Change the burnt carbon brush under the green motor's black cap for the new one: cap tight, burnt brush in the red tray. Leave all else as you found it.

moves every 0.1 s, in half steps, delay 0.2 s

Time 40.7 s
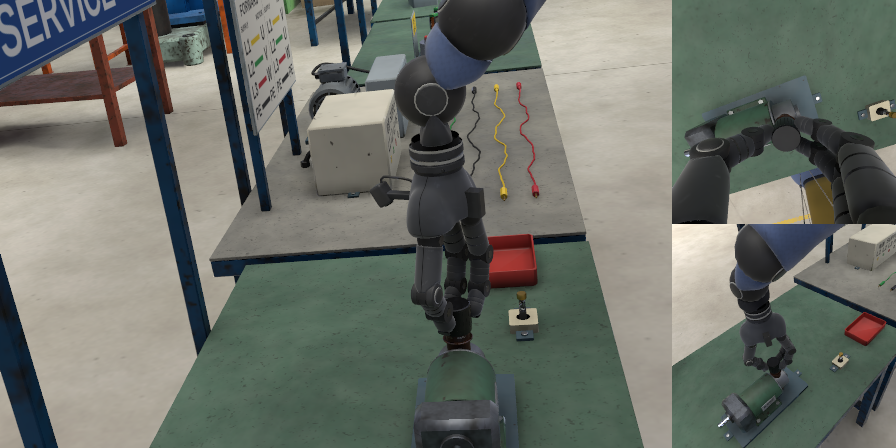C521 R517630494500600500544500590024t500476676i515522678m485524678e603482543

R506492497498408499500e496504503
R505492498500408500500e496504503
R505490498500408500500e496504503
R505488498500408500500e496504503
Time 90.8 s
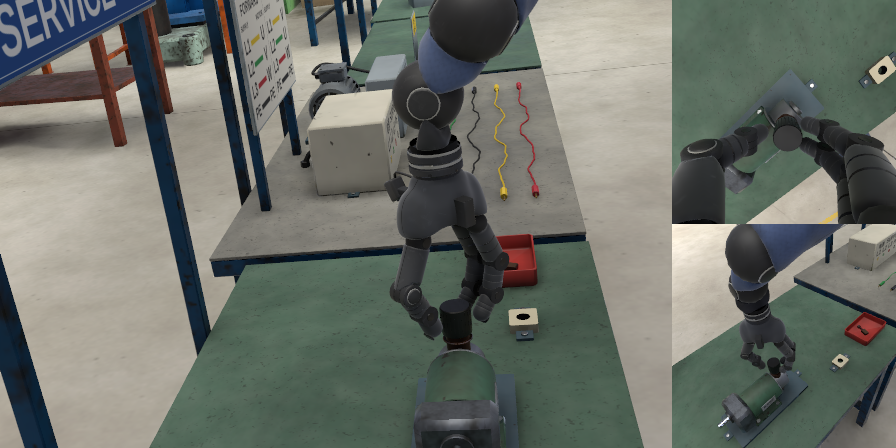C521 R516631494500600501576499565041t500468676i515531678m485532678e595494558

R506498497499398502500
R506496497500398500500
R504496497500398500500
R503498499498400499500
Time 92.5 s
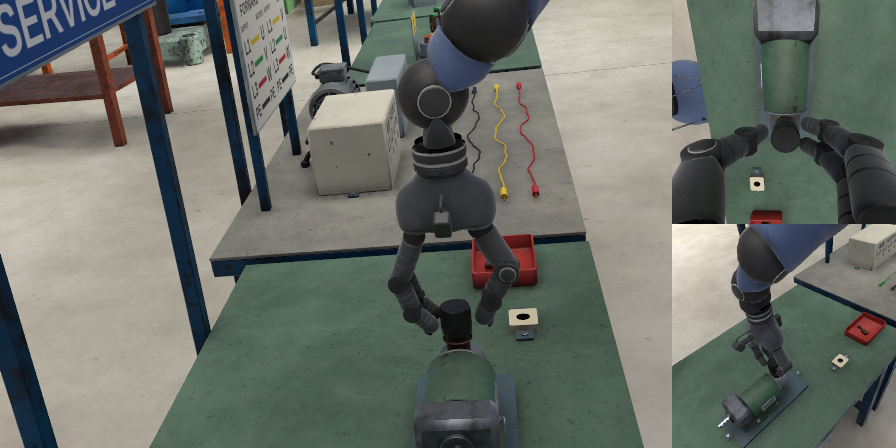C521 R518630494500600500402500519041t500468676i515531678m485532678e603482542

Rt500504500i500496500m500495500
Rt500504500i500496500m500495500
Rt500504500i500496500m500499500
Rt500499500i500496500
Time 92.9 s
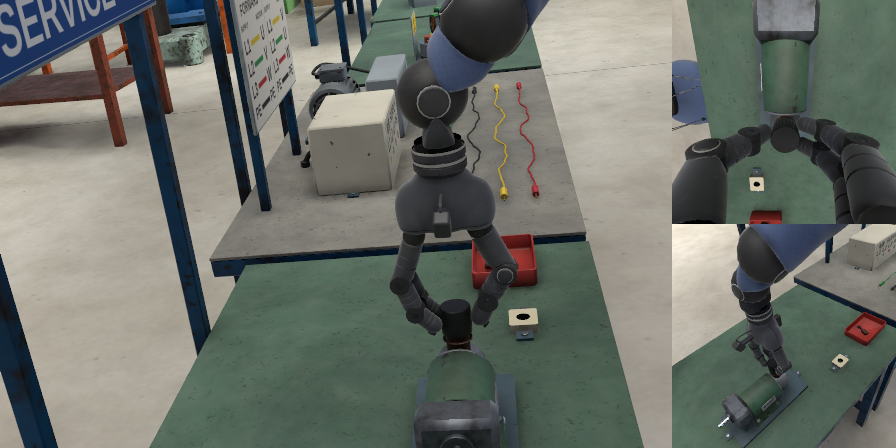C521 R518630494500600500402500519031t500473676i515526678m485526678e603482542

Ri500496500
Rt500506498i500496499m500494498
Rt500516495i500491497m500487496
R504498497500506500500t500517495i500490496m500487496
R502496497500528500500t500518494i500488496m500486496
R500496496500554500500i500487495m500485495
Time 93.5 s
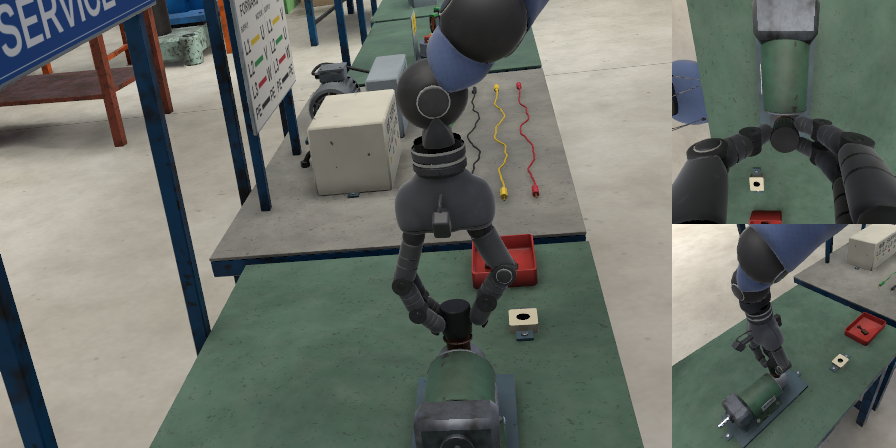C521 R518630494500600500402500519027t500474676i515522678m485525678e603482542

R500498496502578501500t500518493m500484495e474534543
R500496496502596501500t500520492i500485494m500482494
R500496496500604500500t500523491i500483494m500480493
R500496496500604500500t500524490i500482493m500479492
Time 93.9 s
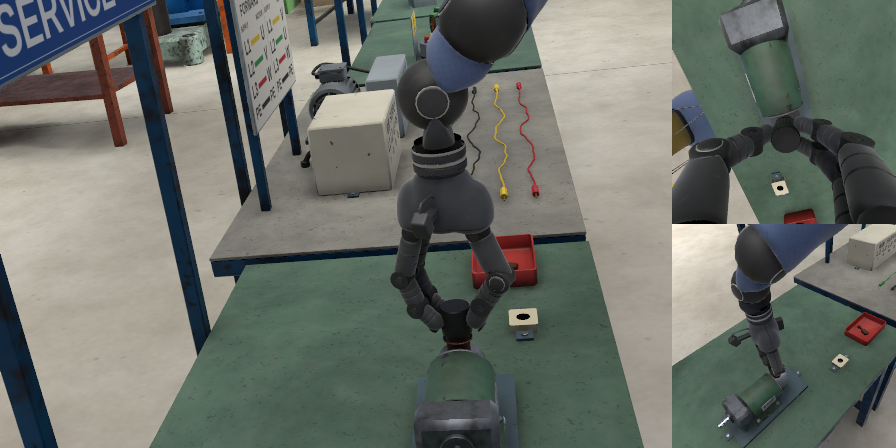C521 R517631494500600500416500555025t500476676i515522677m485525678e600486549

R500496496500602500500
R500496496502604501500
R500496496502604501500m500478492
R500496496500604500500e479542525
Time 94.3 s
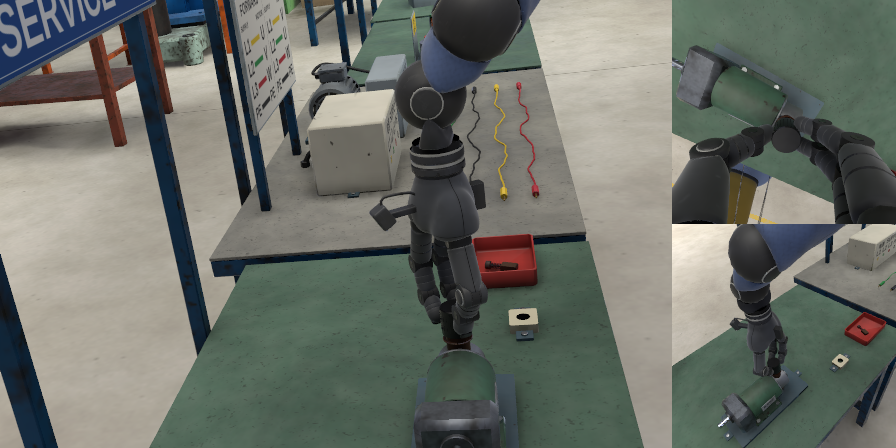C521 R517631494500600500480500598025t500477676i515522677m485525678e596494559

R500496496500604500500
R500496496500602500500
R500496496500600500500
R502496497500600500500e483538518
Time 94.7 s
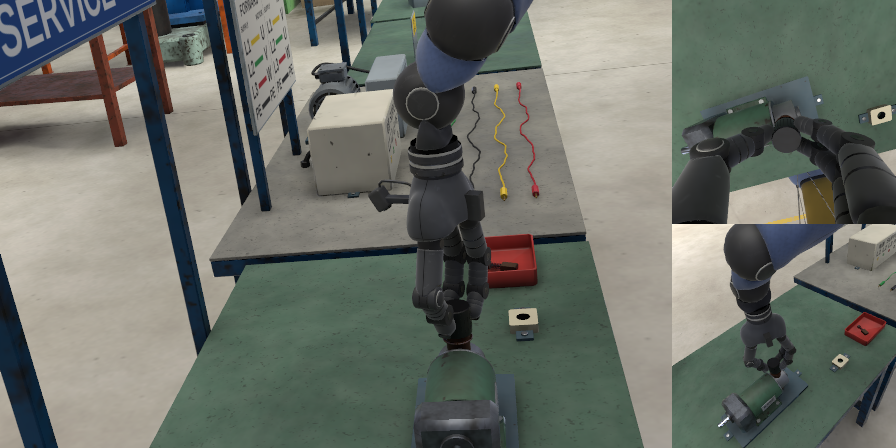C521 R516631495500600500557500582024t500477676i515522677m485525678e592502565

R502496497502598501500
R502496497502598501500
R502496497500598500500
R500496496500598500500e486536513
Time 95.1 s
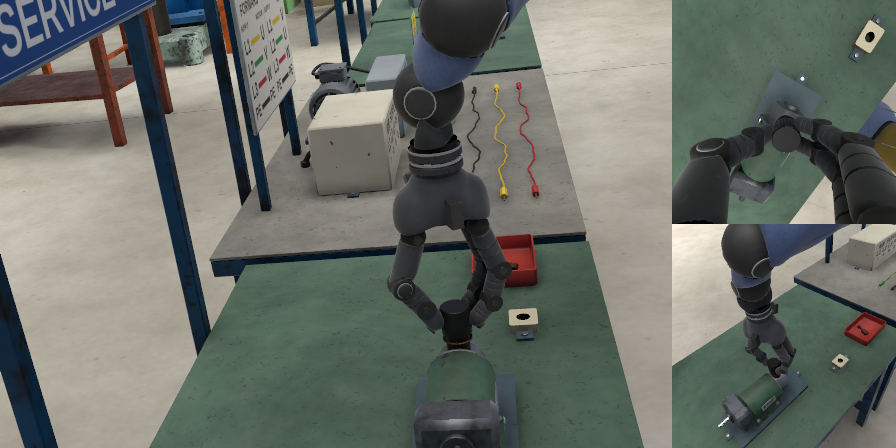C521 R516631495500600500598500519024t500477676i515522677m485525678e589510571

R501496494500598500500
R501496494500598500500
R501496494500598500500e487534507
R501496494500596500500
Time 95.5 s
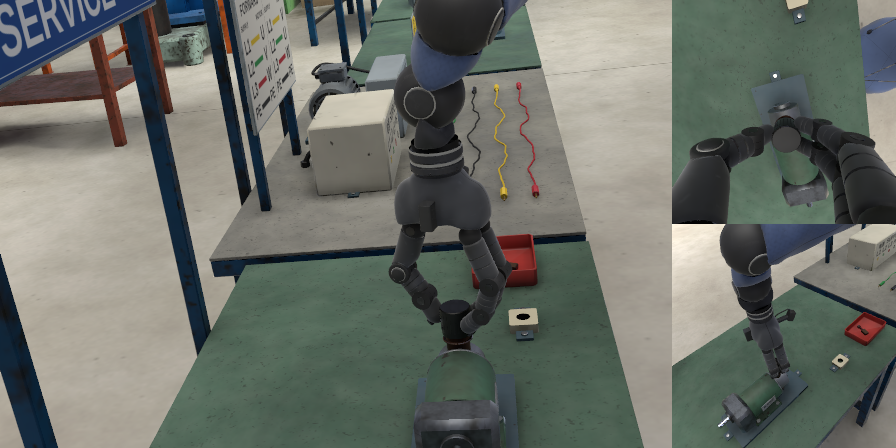C521 R517631496500600500584500446024t500477676i515522677m485525678e586517575

R501496494500594500500
R501496494500594500500e491528504
R501496494502594501500
R501496494502594501500
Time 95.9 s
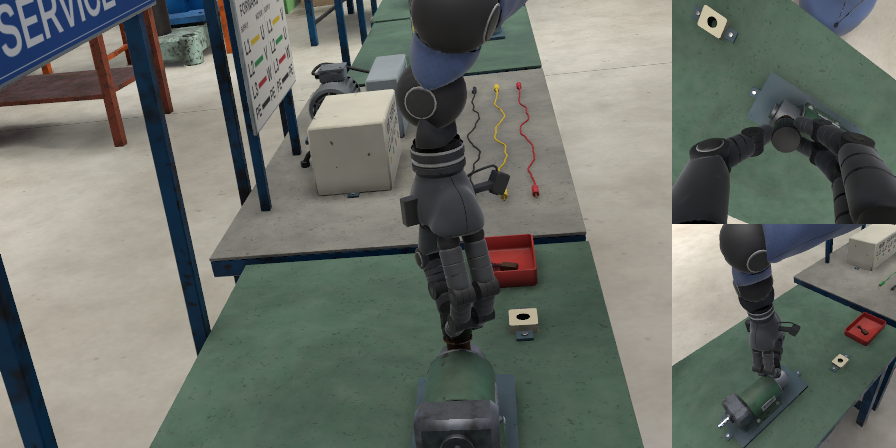C521 R517631496500600500526500403024t500476676i515522677m485524678e584524579

R501496494500594500500
R500496496500588500500e496512500
R500496496500584500500e497502496
R501496494502584501500e498498495
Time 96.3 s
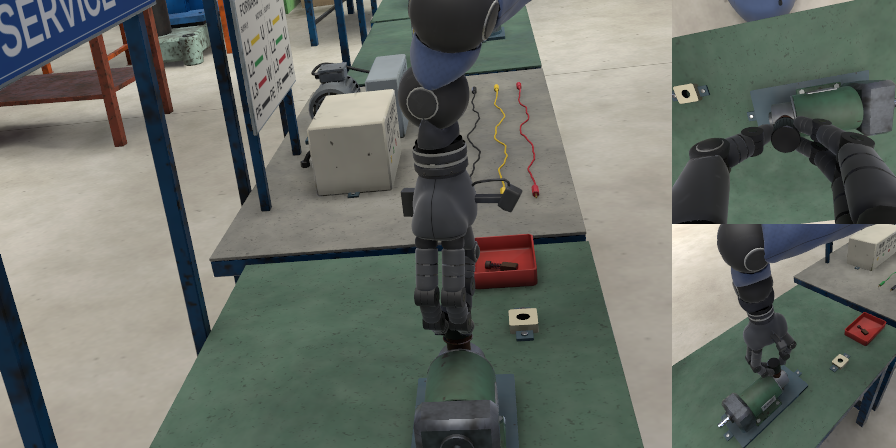C521 R518631495500600500456500410024t500476676i515521677m485524678e583530580

R500496496500584500500e501490494
R500496496500584500500
R500496496500588500500e494518499
R500496496500590500500
